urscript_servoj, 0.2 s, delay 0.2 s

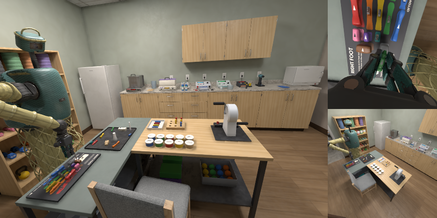R joints 120 58 20 135 67 48 -4, 455 -324 103, 1 0 -100, -98 17 -1, 14. Torso joints 762. Base. Camera 1313 -1060 712, -16 93 -33, 99 15 -6
servoj([2.0936, 1.0135, 0.3464, 2.3588, 1.1662, 0.8437, -0.0639])
rq_move(223)
set_torso([0.762])
set_base([0.000, 0.000, 0.0000])

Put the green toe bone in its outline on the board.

servoj([2.3442, 1.1944, 0.0840, 2.2876, 1.2389, 0.8482, -0.4394])
rq_move(255)
set_base([0.000, 0.000, -0.0003])
